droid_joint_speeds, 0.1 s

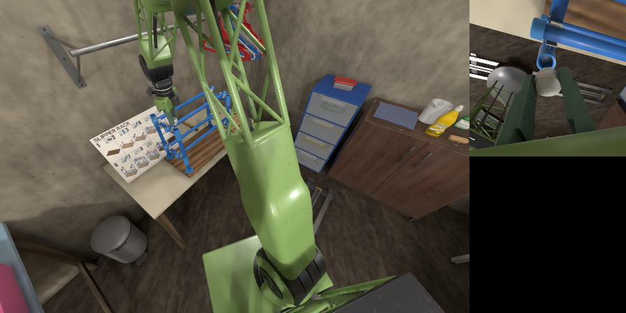R joints -18 26 112 0 41 -45, 713 217 393, 0 0 -100, 89 -45 0, 28. Torso joints 711. Base. Camera 14 169 890, 62 -22 -75, -33 -95 0

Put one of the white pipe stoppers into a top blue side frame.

[-0.01, 0.03, 0.02, 0.00, -0.05, 0.01, 1.00, -0.001, 0.000, 0.000, 0.00]
